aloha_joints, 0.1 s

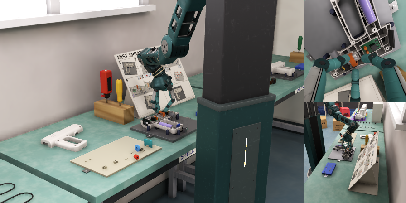R joints 5 24 55 -30 -102 -56, 448 -81 76, -1 4 -100, 64 76 2, 32, tips 0 -23 153, 21 12 153, -22 13 153. Torso joints 820. Base. Camera -1048 878 674, 81 -50 -30, -52 -85 0
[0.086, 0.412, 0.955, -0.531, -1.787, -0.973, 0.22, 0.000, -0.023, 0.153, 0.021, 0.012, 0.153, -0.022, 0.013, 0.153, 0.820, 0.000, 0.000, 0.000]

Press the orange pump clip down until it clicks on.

[0.067, 0.405, 0.955, -0.555, -1.783, -0.939, 0.10, 0.000, -0.016, 0.153, 0.014, 0.008, 0.153, -0.014, 0.008, 0.153, 0.820, 0.000, 0.000, 0.000]
